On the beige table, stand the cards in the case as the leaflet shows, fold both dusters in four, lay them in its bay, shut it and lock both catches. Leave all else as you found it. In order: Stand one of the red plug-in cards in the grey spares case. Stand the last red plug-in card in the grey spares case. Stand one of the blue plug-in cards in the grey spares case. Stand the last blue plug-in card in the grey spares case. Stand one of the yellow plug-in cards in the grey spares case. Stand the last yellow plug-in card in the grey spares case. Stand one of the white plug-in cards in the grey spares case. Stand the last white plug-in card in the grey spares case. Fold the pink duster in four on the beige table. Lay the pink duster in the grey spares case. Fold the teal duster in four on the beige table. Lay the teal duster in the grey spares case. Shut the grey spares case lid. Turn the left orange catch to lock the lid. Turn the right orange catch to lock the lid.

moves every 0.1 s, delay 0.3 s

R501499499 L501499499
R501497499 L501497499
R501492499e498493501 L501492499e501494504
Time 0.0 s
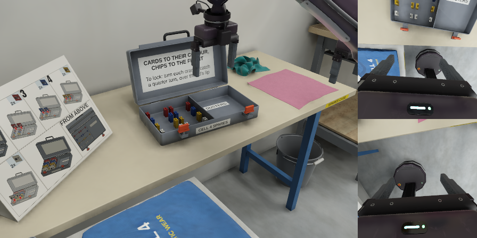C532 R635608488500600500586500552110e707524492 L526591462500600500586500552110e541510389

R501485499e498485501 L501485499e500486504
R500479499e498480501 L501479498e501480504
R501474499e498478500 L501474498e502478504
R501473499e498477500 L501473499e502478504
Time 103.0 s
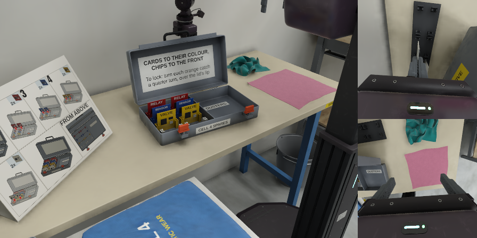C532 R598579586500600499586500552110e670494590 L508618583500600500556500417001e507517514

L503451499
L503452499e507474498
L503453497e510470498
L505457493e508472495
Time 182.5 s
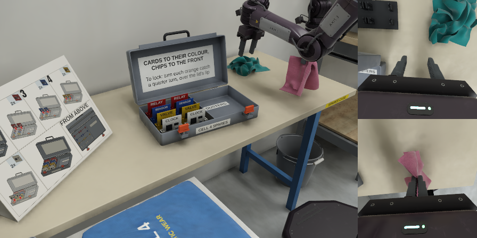C532 R630626562493600496587508548003e700539594 L574624583491599515585500552050e613585505

hold
hold
hold
hold
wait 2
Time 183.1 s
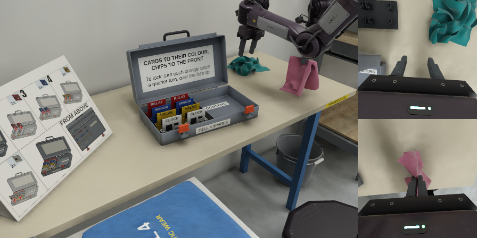C532 R630626562493600496587508548003e700539594 L574624583491599514585500552050e613584506

hold
hold
R500497501 L502496494504500502500
R498494504 L503493488507500504500
R496490507 L504489481511500506500e506519467
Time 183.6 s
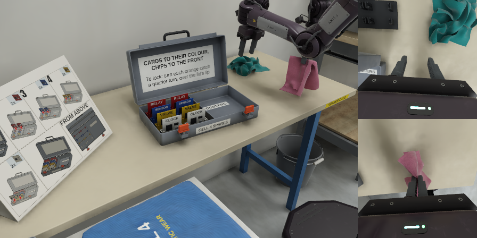C532 R630626562493600496587508548003e700539594 L574624583491599514586500552050e613584506

R495488509 L504486478514500508500e499523450
R495487510 L504485476514500509500e485519437
R495487511 L503485475514500509500e470509429
R494488511e497486502 L500486474514500508500e456497425
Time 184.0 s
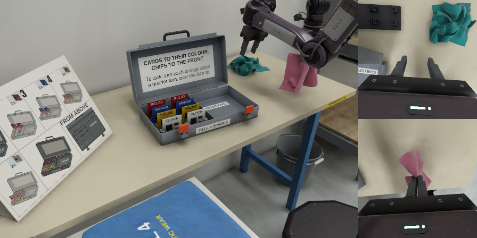C532 R628622565493600496587508548003e699537594 L575620576482594530585500552050e616592491

R493488511e495482501 L496487472513500507500e451485425
R492488510499501501500e495485500 L489488467510500506500e463478433
R492489509 L483490462507501504500
R492489509 L479491460506500503500
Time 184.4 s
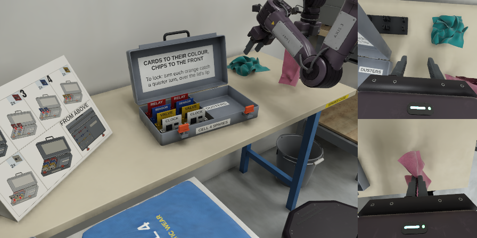C532 R625617571493600496587508548003e698531595 L575614565470583548585500552050e600591458

R491489509500500501500 L478491460506500504500
R489489509500501502500 L477491459506500504500
R489490508 L476492459506500503500
R489491507499501502500e491490498 L475495460505497501500
